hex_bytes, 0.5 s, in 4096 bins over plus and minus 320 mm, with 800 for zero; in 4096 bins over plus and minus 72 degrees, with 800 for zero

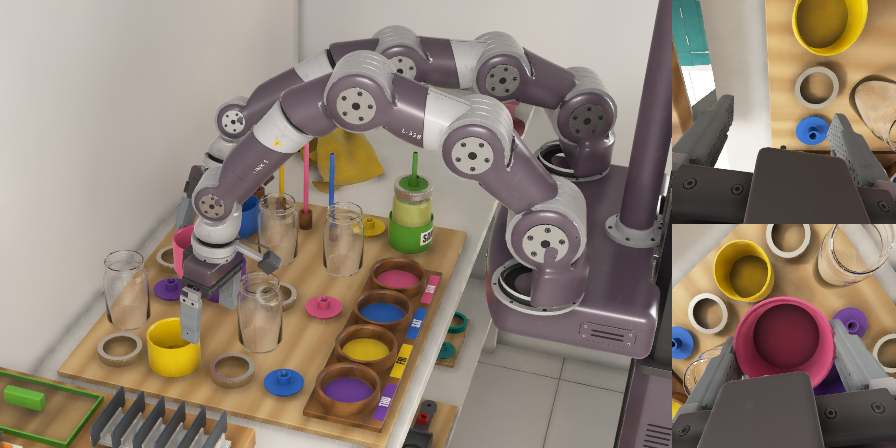R -205 1031 1564, -29 93 -25, -69 -2 72, 85. L -171 1046 1381, -10 100 2, 47 3 88, 94. Base. Camera 1211, 1 53 85, 100 -2 0

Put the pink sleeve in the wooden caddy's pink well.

57E6B267B6ED78B9412F19BE8BD91A7F7848711000800800800
